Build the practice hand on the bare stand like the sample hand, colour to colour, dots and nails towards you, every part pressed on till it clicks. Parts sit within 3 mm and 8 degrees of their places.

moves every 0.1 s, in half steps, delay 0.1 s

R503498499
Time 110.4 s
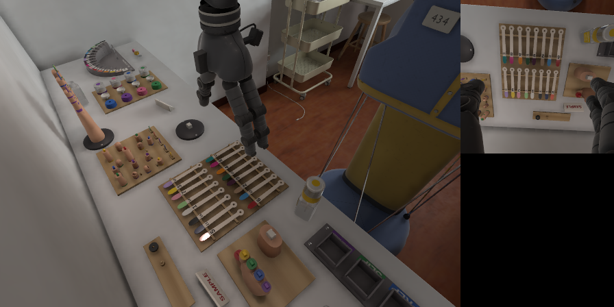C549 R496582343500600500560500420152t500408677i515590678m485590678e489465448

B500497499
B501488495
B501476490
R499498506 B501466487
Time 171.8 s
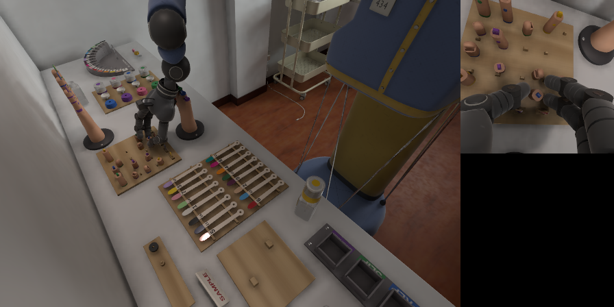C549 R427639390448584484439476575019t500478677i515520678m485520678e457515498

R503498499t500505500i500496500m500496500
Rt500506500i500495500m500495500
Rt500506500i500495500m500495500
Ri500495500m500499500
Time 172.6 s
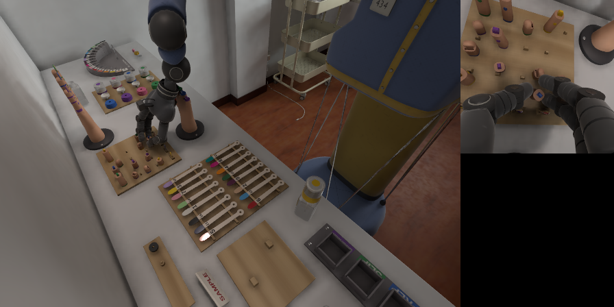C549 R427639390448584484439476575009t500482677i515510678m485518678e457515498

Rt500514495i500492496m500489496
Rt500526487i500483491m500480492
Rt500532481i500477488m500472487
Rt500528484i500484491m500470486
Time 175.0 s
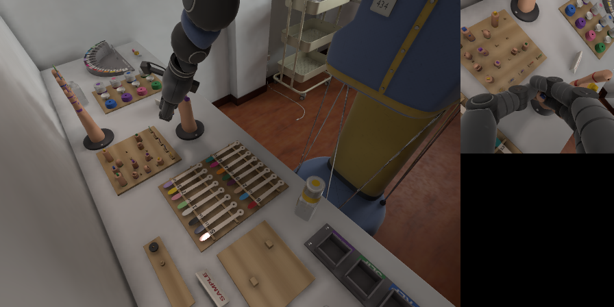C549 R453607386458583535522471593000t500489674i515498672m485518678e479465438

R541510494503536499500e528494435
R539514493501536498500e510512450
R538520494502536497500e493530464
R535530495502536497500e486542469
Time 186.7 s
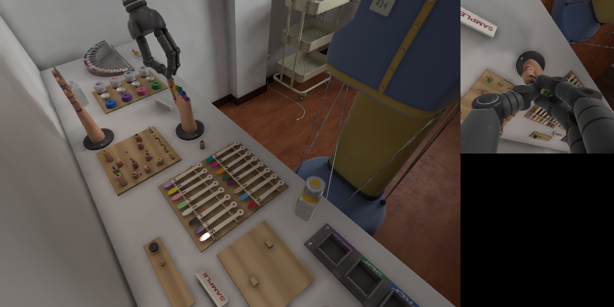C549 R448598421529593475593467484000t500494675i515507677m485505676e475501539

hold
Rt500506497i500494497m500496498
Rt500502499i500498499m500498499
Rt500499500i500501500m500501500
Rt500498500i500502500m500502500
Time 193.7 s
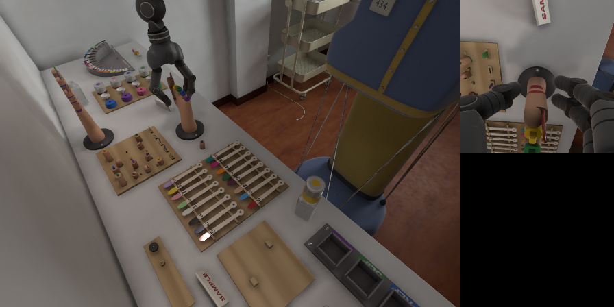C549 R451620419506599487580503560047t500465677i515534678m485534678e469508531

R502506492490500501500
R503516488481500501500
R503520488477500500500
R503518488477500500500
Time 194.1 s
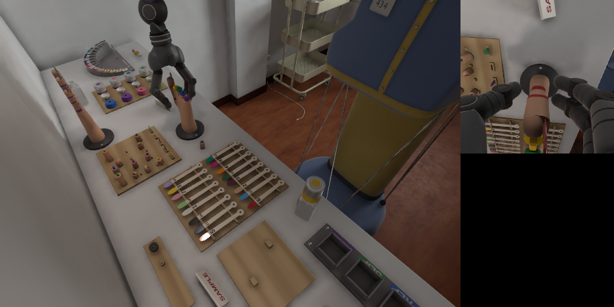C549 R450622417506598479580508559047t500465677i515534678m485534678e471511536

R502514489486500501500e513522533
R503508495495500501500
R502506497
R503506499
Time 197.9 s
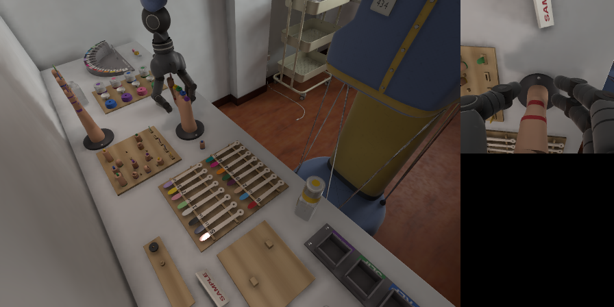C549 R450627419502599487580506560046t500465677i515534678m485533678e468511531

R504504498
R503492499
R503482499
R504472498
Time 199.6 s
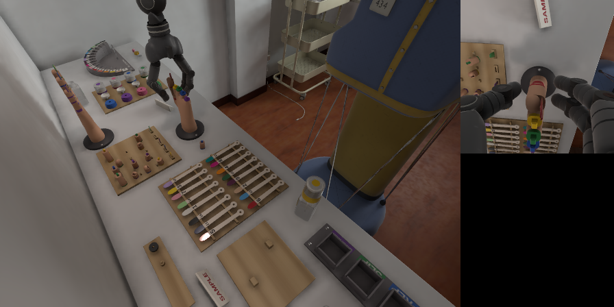C549 R450613419503599487580506560046t500465677i515534678m485533678e471505533

R499396495503500499500t500512500i500487500m500488500e515448495
R482406480505506503500t500503499i500497499m500498499e509426464
R460426461510512506500t500507498i500495498m500495498e497424433
R441460443512514507500t500502500i500498500m500498500e481446406
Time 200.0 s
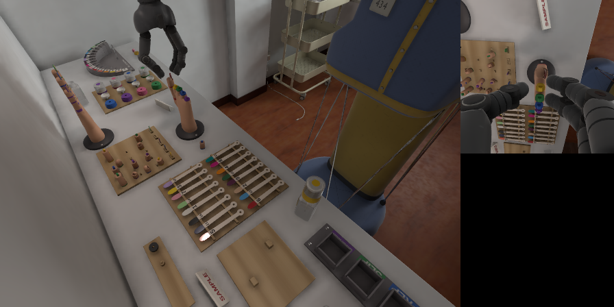C549 R448592417502599488581506558025t500476677i515522678m485523678e474492530

R428494433512516507500t500506499i500494499m500495499e471470391
R423514430512516507500t500508497i500493498m500493498e468484384
R423522430510514506500t500499501i500500501m500499501e469494385
R426530432509514508500t500500501i500500501m500500501e470504383
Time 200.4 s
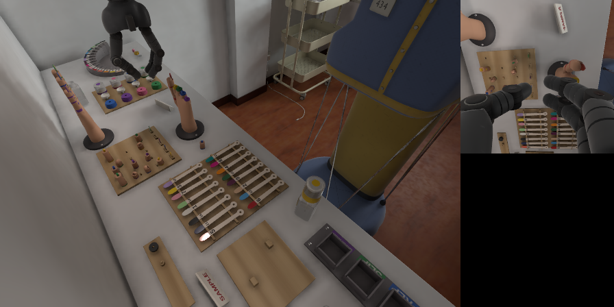C549 R433589404497600497587504549014t500482675i515517677m485519676e469483507

R428536433509514508500t500496502i500503501m500503501e473514383
R430542434509514508500t500498501m500501501
R430548437509512508500
R431554439509512508500
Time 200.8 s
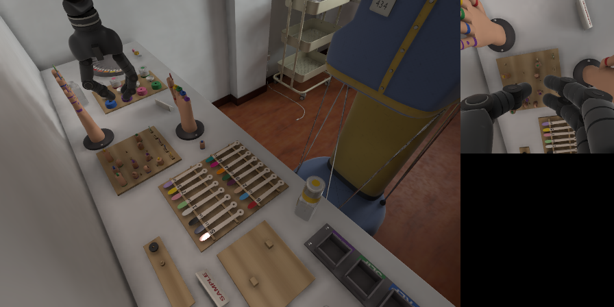C549 R416596389494600505592504540017t500480676i515519678m485520678e464484481

R436562442509512508500
R443572446510512506500e490554381
R451580453509512505500
R468582468506510506500
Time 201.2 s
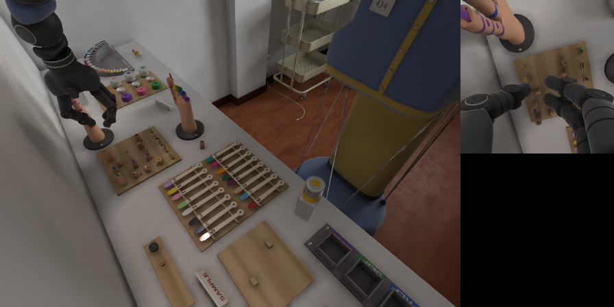C549 R402610376492599514595504532018t500479677i515520678m485520678e461493455

R483582486506508506500
R495564497
R503542499
R504520500
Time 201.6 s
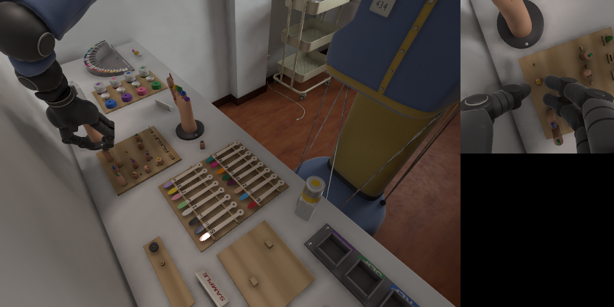C549 R396626372491598519596504526018t500479677i515520678m485520678e460504443

hold
hold
hold
hold
hold
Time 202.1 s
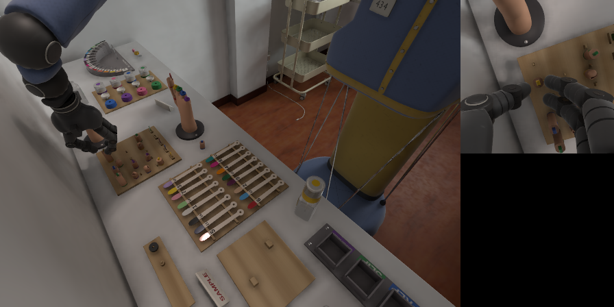C549 R396629372490598518596505526018t500479677i515520678m485520678e460506443

R503498502
hold
R502496501
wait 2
R503506499
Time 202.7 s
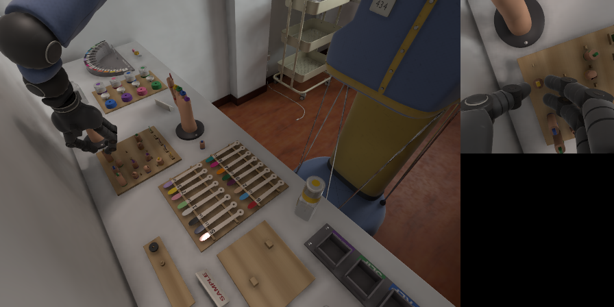C549 R396629372490598518596505526018t500479677i515520678m485520678e460506443

R504516498500502500500
R504524498
R503526499
R503520499
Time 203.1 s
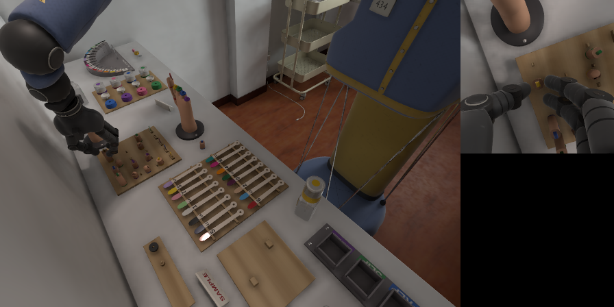C549 R396633372490598518597505525018t500479677i515520678m485520678e459509443

R503510499
R503502499
hold
Rt500504500i500497501m500495500
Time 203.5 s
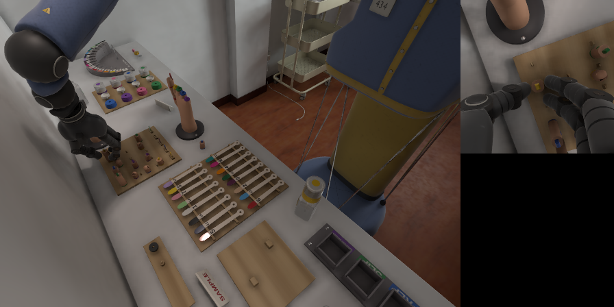C549 R396636372490598518597505525018t500479677i515520678m485520678e459511442

Rt500505500i500496501m500494500
Rt500505500i500495500m500494500
Rt500501500i500497500m500494500
Ri500499499m500494499
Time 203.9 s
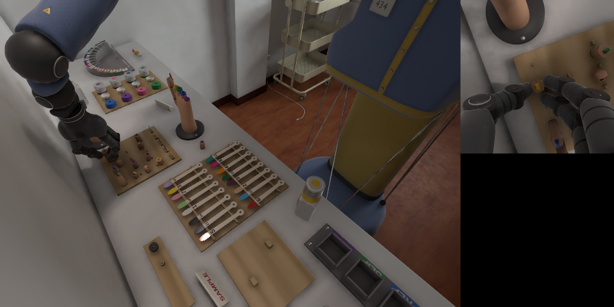C549 R396636372490598518597505526011t500483677i515517679m485515679e459511442

Rm500494499
Rt500504499i500496499m500499499
Rt500506498i500495499m500499499
Rt500505498
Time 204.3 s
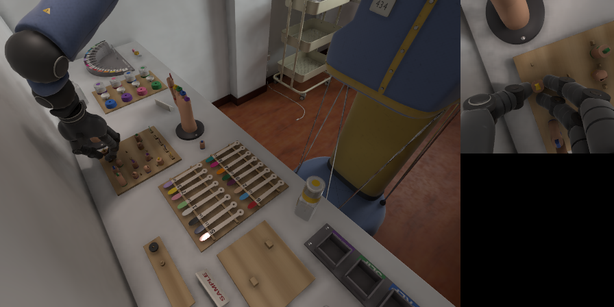C549 R396636372490598518597505526008t500483677i515517678m485509678e459511442

Ri500494498
hold
hold
hold
R504492500
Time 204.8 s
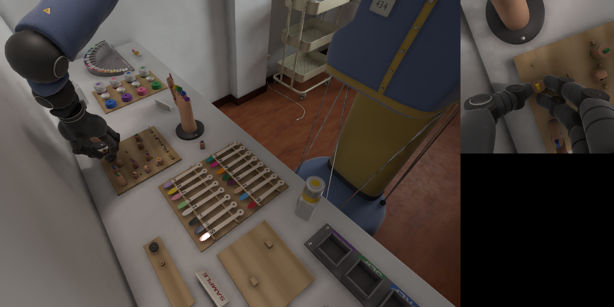C549 R396636372490598518597505526006t500484676i515517679m485509677e459511442

R504488500
R503484499e502498492
R503484499e503496490
hold
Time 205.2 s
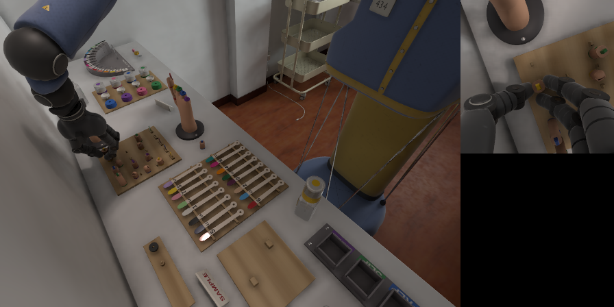C549 R397635372490598518597505526006t500484676i515517679m485509677e459510443

hold
hold
R503482499t500506498i500492497m500497499
R504466500500502500500t500516493i500484494m500490496
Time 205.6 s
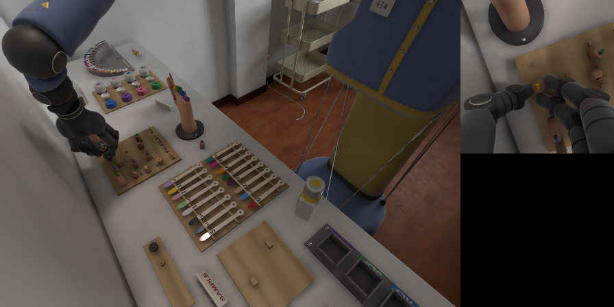C549 R397634372490598518597505526006t500484676i515517679m485509677e459509442

R505444503t500527486i500475489m500481491
R510426506503504499500t500531482i500470485m500480489
R520410514504508498500t500529483i500468484e513452501
R532404521504510498500t500528484i500467484e521430503
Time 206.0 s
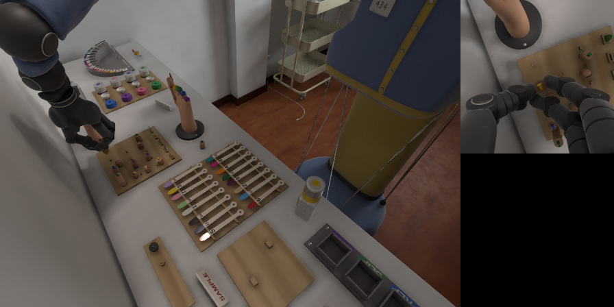C549 R397623373491598519597505524000t500488675i515518679m485498673e460503444

R545404531505510496500m500488493e523424511
R554412538506512494500e528422516
R563424546506512494500e524432530
R569436552506512494500e525436537
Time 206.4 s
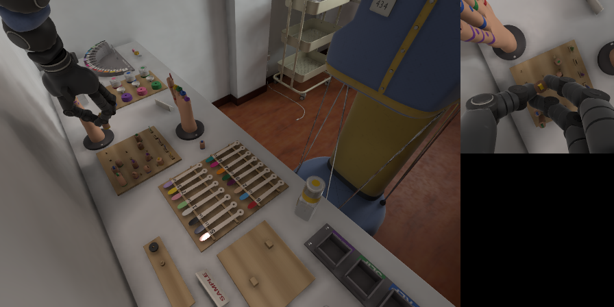C549 R406604379494597522599502517000t500488675i515518679m485498672e466485449

R578448557506512494500e526438543
R582456557503512495500e520452553
R585466561503508495500e516464565
R586476564503504495500e522456557
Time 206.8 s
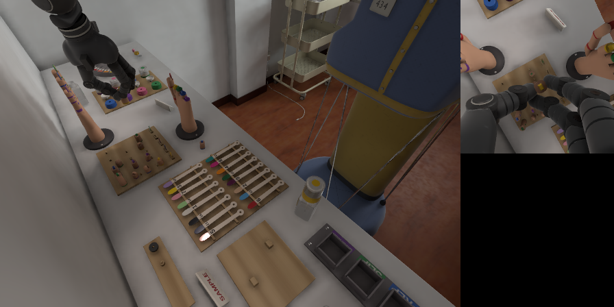C549 R422592391499597524600499508000t500488675i515518679m485497672e471470462

R590486564e523460560
R589494561501502498500e514480568
R582506557e504498565
R572516551e500508556
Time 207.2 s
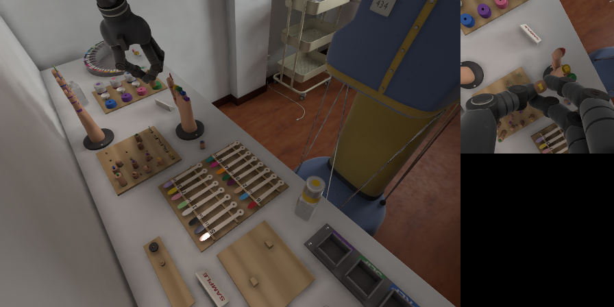C549 R440589405500597525600498506000t500488675i515518679m485497672e476462477

R550522534
R528522516t500527485i500466483
R513514505
hold
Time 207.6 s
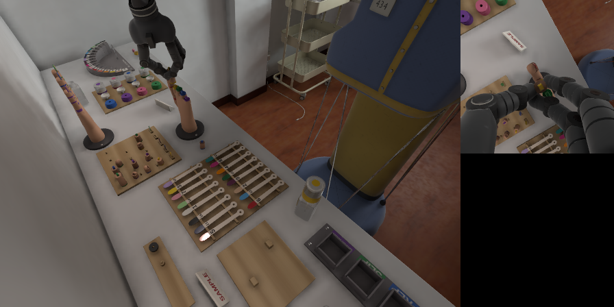C549 R451594413500597525600498506000t500488675i515518679m485497672e476463486

R504496500501500498500
hold
R503498499
R503500499502498501500
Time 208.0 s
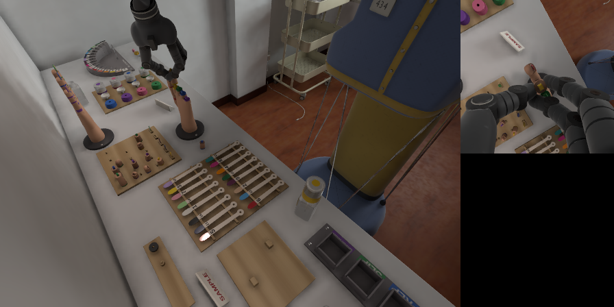C549 R452595413501597526600497506000t500488675i515518679m485497672e475463486

R504502498
R504502498500498500500
R503502499500496500500
R503506499499492502500
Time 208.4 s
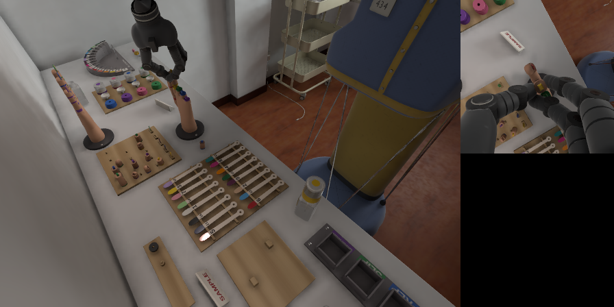C549 R452595413501597526600497507000t500488675i515518679m485497672e475464485

R505508499499490502500
R503510499500506500500
R500514500500520500500t500526486i500465482
R502518501500504500500
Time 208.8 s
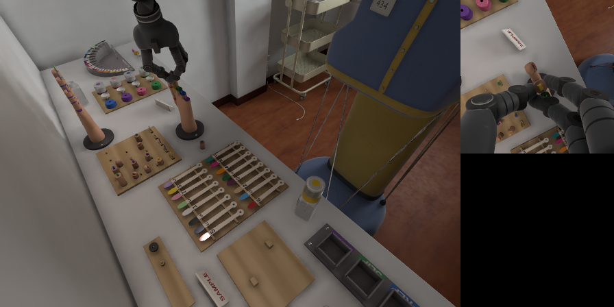C549 R452596413500597526600498510000t500488675i515518679m485497672e475464485

R504520500500482500500
R505520499500490500500t500529483i500470486e496506495
R503520499500506500500
R502514501500508500500
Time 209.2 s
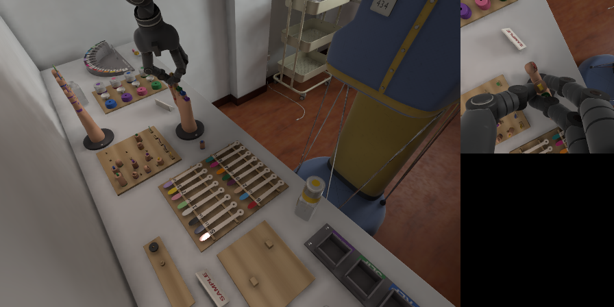C549 R452598413500596526599497511000t500489674i515518678m485497672e474465484

hold
hold
R504506500t500522489i500476491m500491495
R503498502t500508497i500491498m500497499
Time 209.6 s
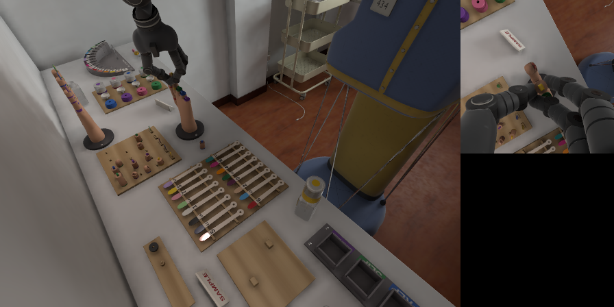C549 R451598413501596527600497508000t500489674i515518678m485498672e474465484

R506498501t500499500i500501500m500501500
R509498501t500498500i500502500m500502500
R509484501t500497499i500503499m500503499
R506468501t500497499i500503499m500504500
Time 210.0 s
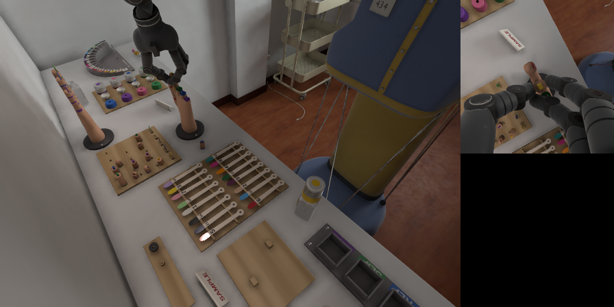C549 R452598413501596526600497508002t500486675i515521679m485499673e474465484

R504452500499498502500t500495500m500515503
R503446499497492501500t500493502i500499500m500516505
R503452495497482498500t500496502m500514504e516476512
R501466491497472498500i500498500m500508502e515480506
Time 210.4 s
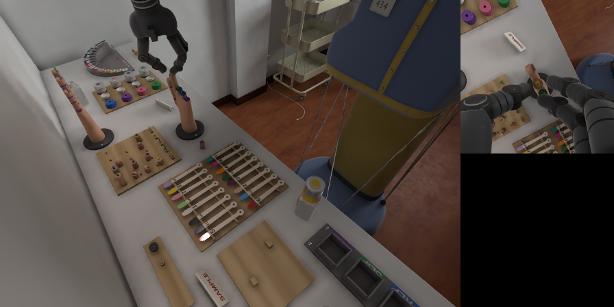C549 R452588413499597525599497513016t500479675i515522678m485513676e477461488

R499478486495466497500m500505502e509488505
R498488483495464497500m500503501
R498492480495464497500
R498498480495464497500
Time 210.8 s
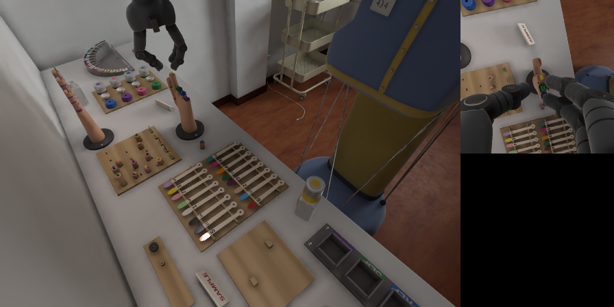C549 R451584410496598521592496538019t500479676i515521678m485520678e480457489

R497502477493464496500
R498506476493464496500
R497510477496464495500t500499500e496506495
R496512475496464495500
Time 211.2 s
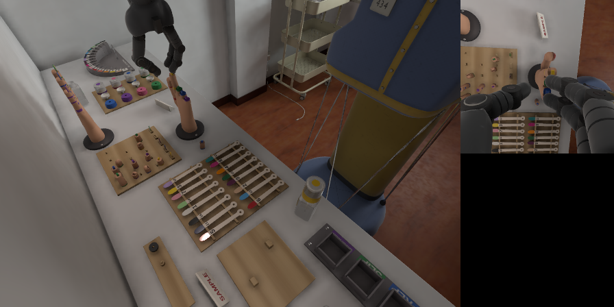C549 R450586405494599515578495562019t500479676i515521678m485520678e480457489

R497512473496464495500e486520496
R496514475496464495500e472542505
R495518476496464495500e473542503
R494522474497464494500e482526492
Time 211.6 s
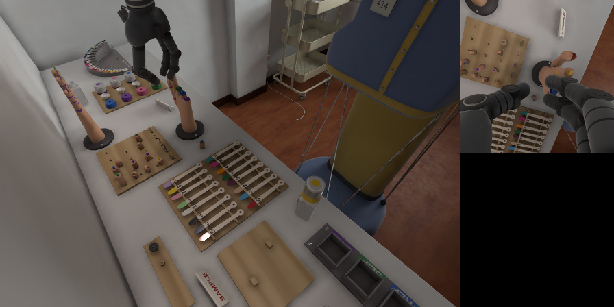C549 R449589399494599511558494581020t500478676i515521678m485520678e477461488

R495520472497464494500e487516483
R497520473497464494500e479530488
R497522473499464495500e470546492
R494526474499464495500
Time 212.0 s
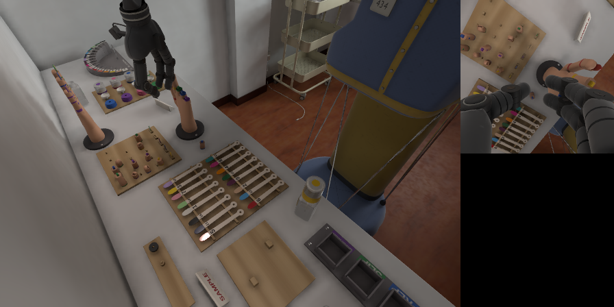C549 R447595393497600509533493594020t500478676i515521678m485520678e474466485

R495526472499464495500
R495526472499464495500
R495526472499464495500
R495526472501462494500e477542475
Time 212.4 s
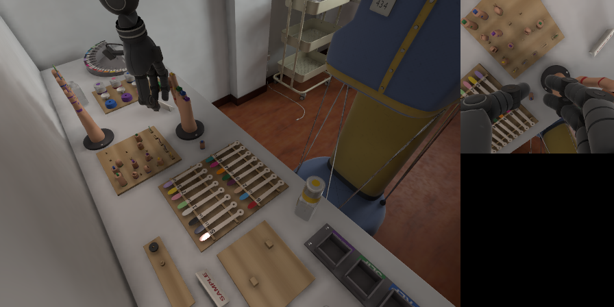C549 R445601387499600508506493600020t500478676i515521678m485520678e470471479

R495528472501462494500e476546470
R495532472501464494500
R495530472502464497500
R497530473503464495500
